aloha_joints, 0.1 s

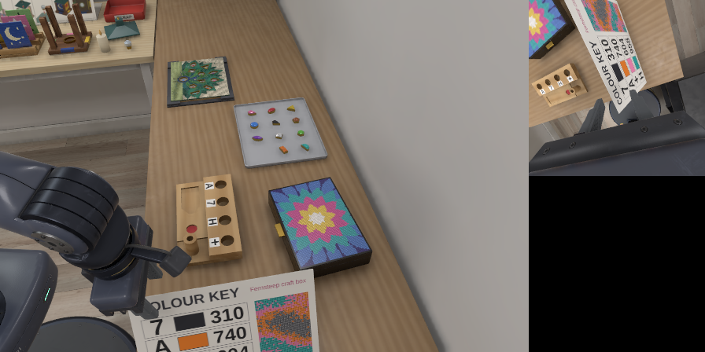R joints 9 18 84 10 74 -18, 484 -27 237, 9 16 -98, 12 -98 -15, 48. Torso joints 429. Base. Camera 676 -308 758, -6 71 -70, 100 7 -2
[0.152, 0.320, 1.470, 0.177, 1.286, -0.307, 0.43, 0.429, 0.000, 0.000, 0.000]

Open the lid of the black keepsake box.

[0.152, 0.321, 1.469, 0.177, 1.286, -0.307, 0.43, 0.429, 0.007, 0.005, 0.011]
